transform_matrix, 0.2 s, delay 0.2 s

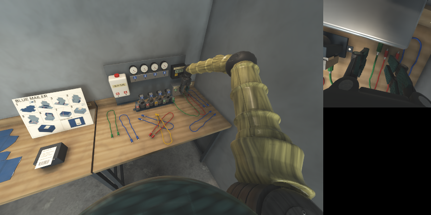R 956 -505 96, 11 0 -99, 3 -100 0, 54. Base. Head -17 44. Camera 131 -25 759, 69 -21 -69, -29 -96 0
matrix: 0.994 0.027 0.109 0.956 0.028 -1.000 -0.001 -0.505 0.109 0.004 -0.994 0.096; gripper: 0.054
base: 0.000 0.000 0.000
head: -0.295 0.767

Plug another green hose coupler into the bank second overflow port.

matrix: 0.972 0.209 0.108 0.864 0.208 -0.978 0.019 -0.506 0.109 0.004 -0.994 0.159
head: -0.294 0.767
